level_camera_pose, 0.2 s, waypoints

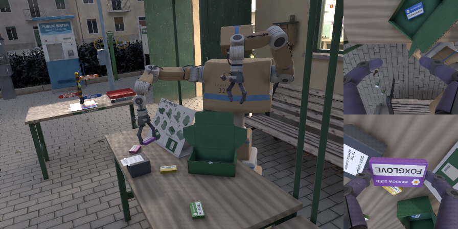R -188 618 1381, 10 99 -9, 60 1 80, 84, tips 0 -54 146, 0 46 147. L 293 388 1245, -3 99 -9, -40 7 91, 59, tips 0 38 138, 0 -38 139. Base. Camera 800, -3 33 94, 100 8 0
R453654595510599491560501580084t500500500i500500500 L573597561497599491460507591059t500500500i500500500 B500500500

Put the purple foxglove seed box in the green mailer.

R466654590512599493546501589069t500512501i500483499 L573597561497599490460508591059t500501500
